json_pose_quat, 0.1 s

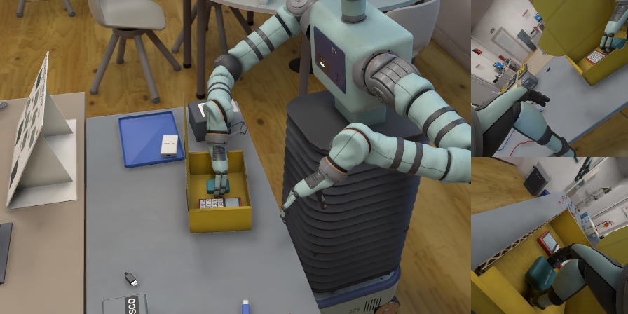R 485 129 17, 11 -4 -99, 26 96 -1, 59, tips 13 4 105, 18 75 105, 3 75 105. L 373 419 142, 0 0 -100, -100 0 0, 81, tips 13 10 103, 18 -89 104, 3 -89 105. Base. Camera 835 1246 1025, -27 -74 -61, -94 34 0
{"right": {"position": [0.485, 0.129, 0.017], "rotation": [0.059, 0.132, 0.989, -0.011], "gripper": 0.059, "thumb": [0.013, 0.004, 0.105], "index": [0.018, 0.075, 0.105], "middle": [0.003, 0.075, 0.105]}, "left": {"position": [0.373, 0.419, 0.142], "rotation": [0.001, 0.707, -0.708, 0.000], "gripper": 0.081, "thumb": [0.013, 0.010, 0.103], "index": [0.018, -0.089, 0.104], "middle": [0.003, -0.089, 0.105]}, "base": [0.000, 0.000, 0.000]}

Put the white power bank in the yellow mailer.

{"right": {"position": [0.486, 0.129, 0.021], "thumb": [0.013, 0.003, 0.105], "middle": [0.003, 0.074, 0.105]}}
